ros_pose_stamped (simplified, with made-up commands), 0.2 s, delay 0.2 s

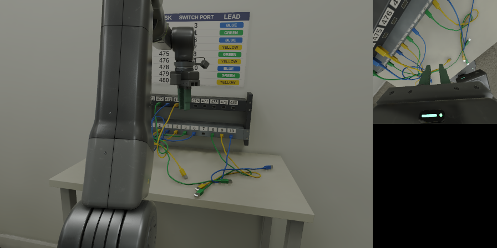R 538 170 1028, 4 -1 -100, -37 -93 0, 20. Base. Camera -145 -244 1144, 84 50 -22, 51 -86 3
pose: {position: {x: 0.5380, y: 0.1703, z: 1.0279}, orientation: {x: 0.982, y: -0.189, z: 0.019, w: 0.002}}
gripper: {position: 0.0204}
base: {forward: 0.0000, left: 0.0000, turn_left: 0.000}

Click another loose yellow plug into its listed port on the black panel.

pose: {position: {x: 0.5121, y: 0.1407, z: 0.9968}, orientation: {x: 0.923, y: -0.384, z: 0.005, w: 0.003}}
base: {forward: 0.0000, left: 0.0001, turn_left: 0.000}
